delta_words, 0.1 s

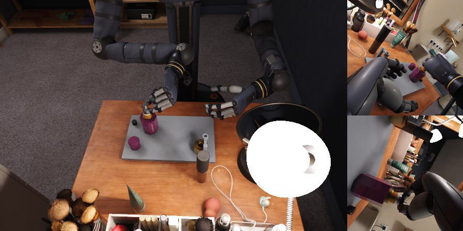R -113 551 473, -86 30 -41, 42 -4 -91, 2, tips 15 34 124, 16 57 125, 6 45 63, -10 43 56, -22 42 51. L 93 564 519, -92 22 31, 32 0 95, 68, tips 15 -6 125, 21 -88 125, 4 -88 125, -12 -89 122, -27 -89 109. Camera 674, -4 78 62, 100 5 0

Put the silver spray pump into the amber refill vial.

R down 1 tipaway 0 open 3t500498500i500503500m500500501r500500500l501500500 L right 0 close 1t500500500i500500501m500500500r500500500l500499500
